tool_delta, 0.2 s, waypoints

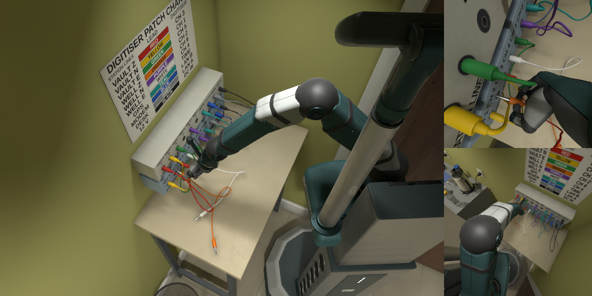R -176 1022 576, -76 56 -33, 32 77 56, 1, tips 16 35 106, 19 56 108, 6 45 63. Base. Camera 2004, -3 82 57, 100 4 0

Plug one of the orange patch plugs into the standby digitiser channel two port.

R504498499501502501499t504518490i502484490m500500501 B500500500
